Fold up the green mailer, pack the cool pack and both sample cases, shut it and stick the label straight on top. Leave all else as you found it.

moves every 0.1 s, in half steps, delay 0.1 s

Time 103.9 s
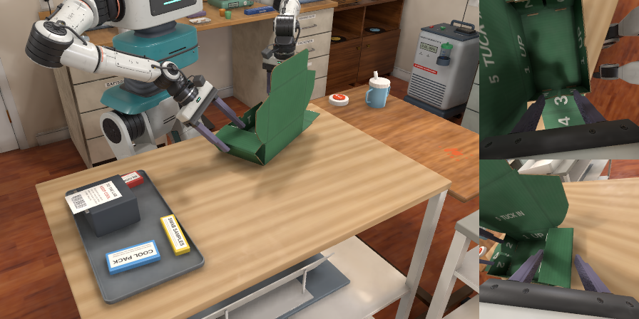C532 R498655522571570503452551429072e394573484 L536655573501600499417501556073e543585649

R516496518
R516498518
R517500521497500503500
R520502523490500507500
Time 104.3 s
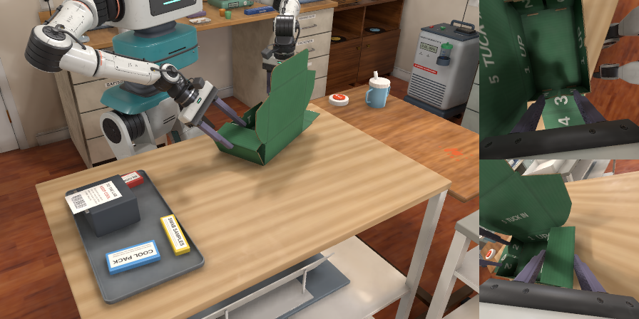C532 R500654525570572500451547427069e397574484 L536655573501600499417501556073e543585649

R520510524480500515500
R520520524473500521500e606486514
R516534518465500524500
R509548509463498527500
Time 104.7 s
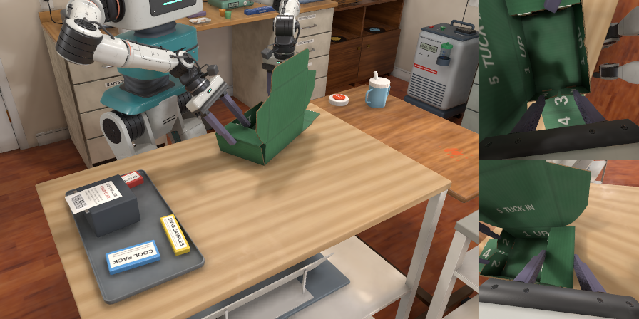C532 R502657528558579482446522419067e420571488 L536655573501600499417501556073e543586648

R502552496469500523490
R494554489478500519470 L497526505
R490552480484500517500e536518521
R487544476487502514490e527510517
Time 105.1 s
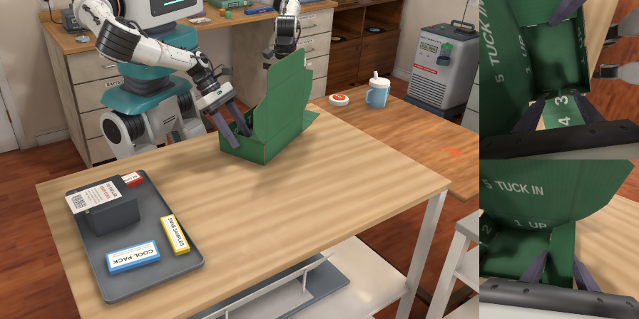C532 R503662529551581469446502416058e433573494 L536655573500600499417501556073e543586648

R485544475493502510490
R485538475501502507490
R482534472498504508490
R479530468495504511460
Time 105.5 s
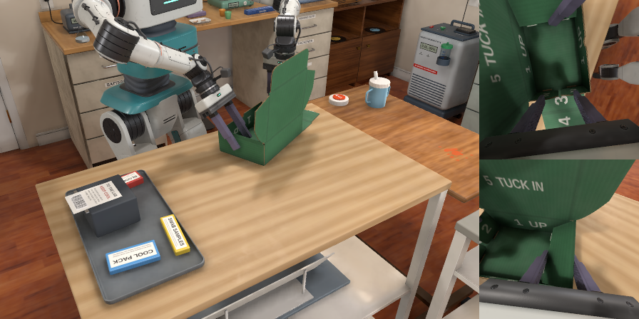C532 R503664529553580472446506416056e431574493 L536655574500600499417500556073e543585648

R479528468492504512490
R481526469492506512490 L498524504
R482524472492506512490
R485524475 L500524504
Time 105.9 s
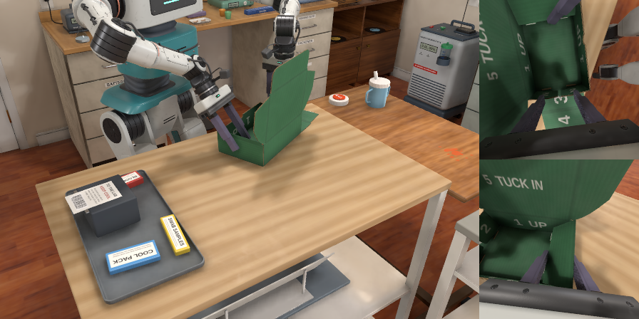C532 R502664528552581472446506416055e430573492 L535655573500600499417500556074e543585648

hold
hold
R487522476493504510500
hold
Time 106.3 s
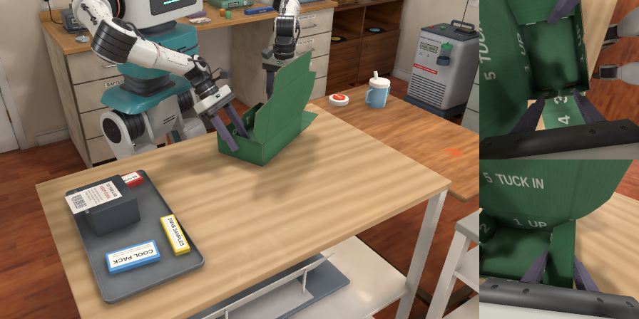C532 R502664528552581472446505416055e430573492 L535655573500600499417500556074e543585648

hold
R486522478
R486522478494504508504
R492514488
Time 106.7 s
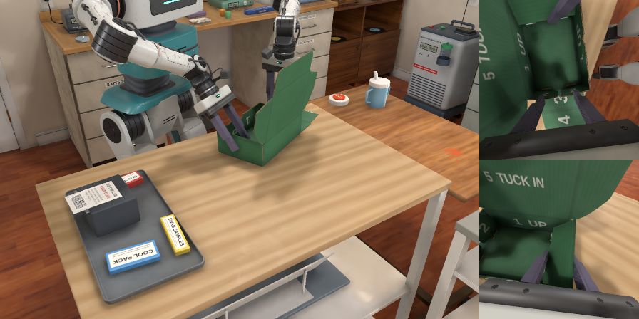C532 R502664528551581471446504416054e430573492 L535655573500600499417500556074e543585648

R502506501494502508500
R503506503
R503510503
R500516500
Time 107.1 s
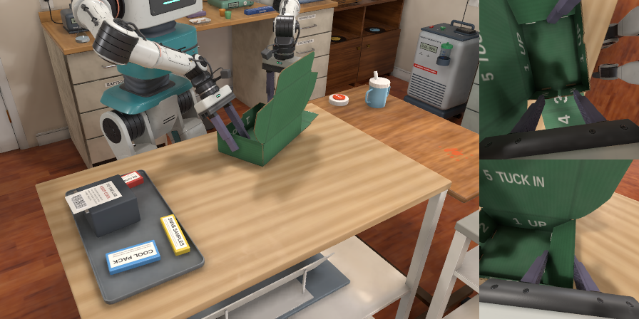C532 R502664528551581471446504416054e431574493 L535655573500600500417500556074e543585648

R497520497
R496526494e513504506
R493528490
R494530489
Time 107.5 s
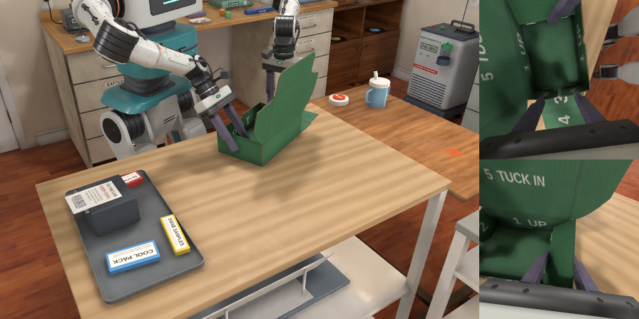C532 R502664528551581471446503416054e431573493 L535655573500600499417500556074e543585648

hold
R493528490496502509504
hold
hold
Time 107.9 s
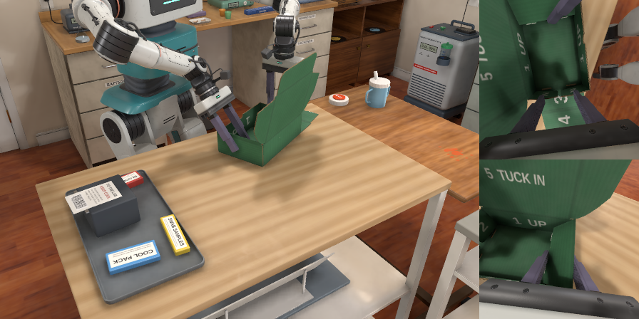C532 R502665528551581470446503416053e431574493 L535655573500600499417501556074e543586648

hold
hold
R493526490497502507504
hold
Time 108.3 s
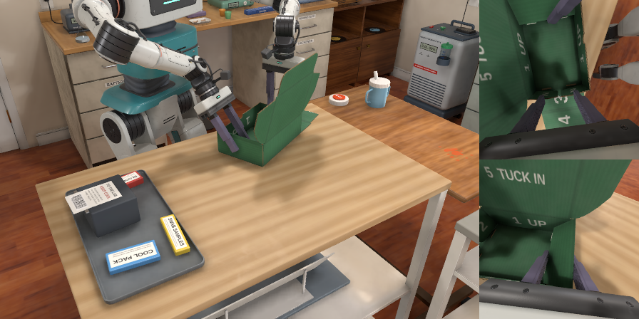C532 R502665528551581470446503416052e431574493 L535655573500600499417501556074e543586648

hold
hold
R497512497497502507518
R502504501
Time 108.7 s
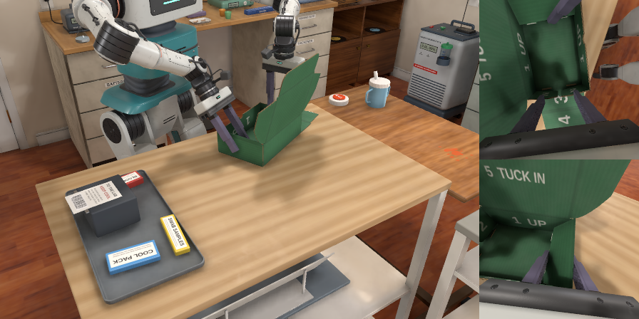C532 R502665528550581470446503416052e432574493 L535655573500600499417501556074e543585649

R503500503
R505498504
R505500504
R502496501
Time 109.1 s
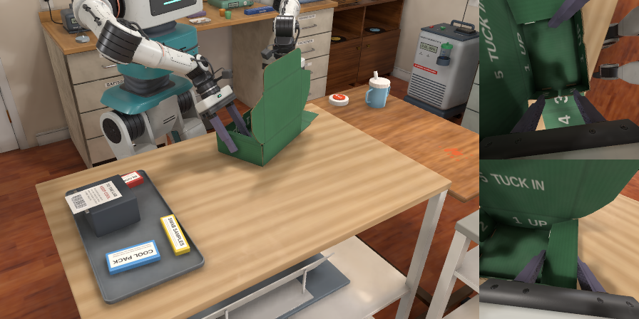C532 R503665528549582469445501416070e433573494 L536655573500600499417501556073e543585649

R501480498
R501464498e497472497
R503458499e498464499
R503464499499500502490
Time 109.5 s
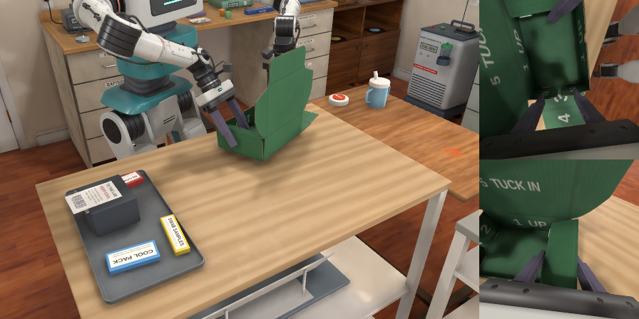C532 R503658529548582469445501416071e433568494 L536655574501600500417501556074e543585649

R499478497500500500490
R499492497500500500490
R498500495
R497502492499500502490
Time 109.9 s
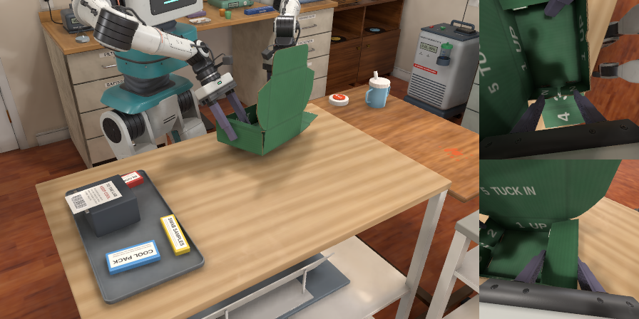C532 R502655528548582469445501416068e432566493 L536655574501600500418500557074e543585649

R495502491499500502490
R495502491500500500490
hold
R497502492
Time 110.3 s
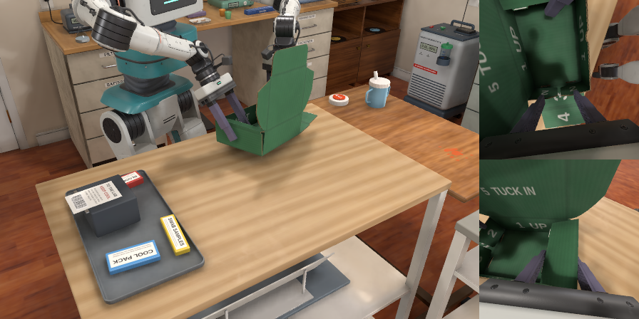C532 R502655528549582469445501416068e431566492 L536655574500600500417500556074e543585648

hold
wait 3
R496512494499500502505 L497520501
R495526491 L495520496
R494536489 L493520492
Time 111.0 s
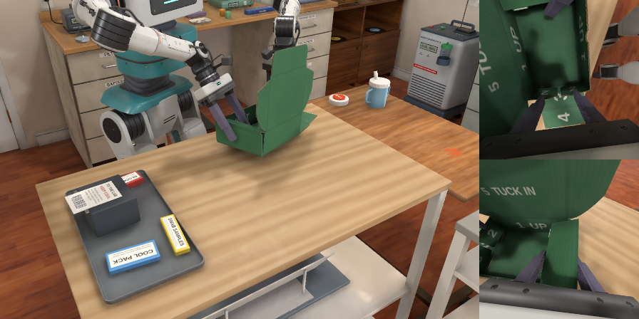C532 R502656527550582471446503416068e429568492 L535655573500600500417500556074e543585648

R492540488 L490522489
R491540485 L490522489
R491536485492500507505e515512507 L492522490
R492528488e520504509 L493522492
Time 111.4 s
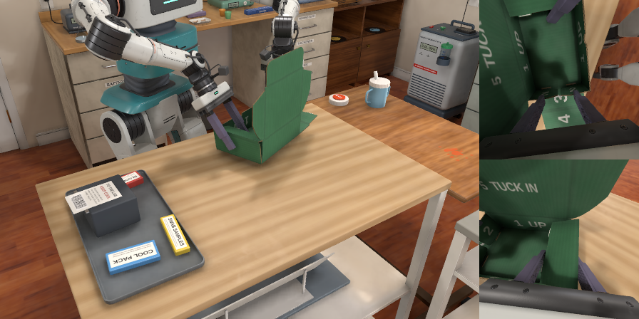C532 R501662526551582473446506416070e427572491 L534655571500600500417500556073e542586645

R494520489490502507540
hold
L496524500
hold
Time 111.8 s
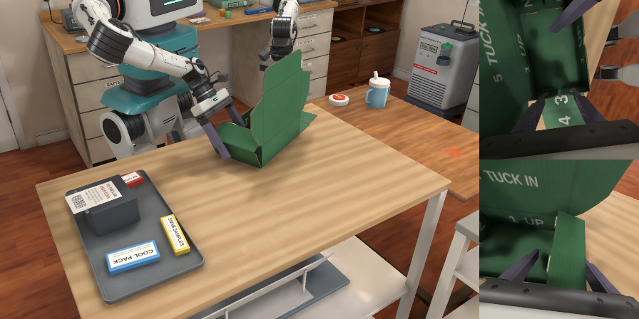C532 R500665524549582469445502416111e429573492 L534655570501600500417501556073e542586645

hold
hold
hold
hold
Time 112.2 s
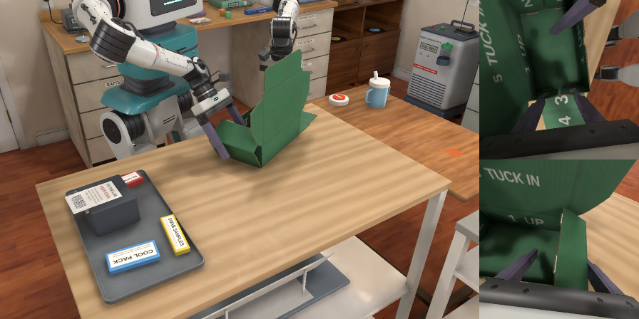C532 R500665524548582469445501416111e430573492 L534655570501600500417501556073e542586645

R501502498
R497500492
R493498486
R490496482
R490496484
